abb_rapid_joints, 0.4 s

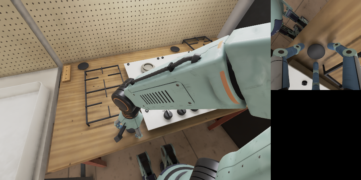R joints -33 -8 136 -10 42 23, 238 153 842, 0 0 -100, 96 28 0, 74, tips 0 -44 147, 39 22 147, -39 22 147. Torso joints 109. Base. Head -17 53. Camera 65 188 1349, 58 -18 -79, -30 -96 0
MoveAbsJ [-32.9,-8.2,135.9,-9.6,42.5,22.9], vmax, fine, tool0;
g_MoveTo 73.5;
Set_thumb [0.0,-44.4,146.7];
Set_index [38.9,22.3,146.9];
Set_middle [-39.0,22.4,146.8];
Set_torso [109.0];
Set_base [0.0,0.0,0.0];
Set_head [-17.2,52.6];

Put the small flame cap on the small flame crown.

MoveAbsJ [-32.7,-7.2,136.4,-9.9,40.9,23.0], vmax, fine, tool0;
g_MoveTo 36.2;
Set_thumb [0.0,-25.3,146.8];
Set_index [22.2,13.0,147.0];
Set_middle [-22.7,13.2,146.8];
Set_base [-0.1,0.0,0.0];
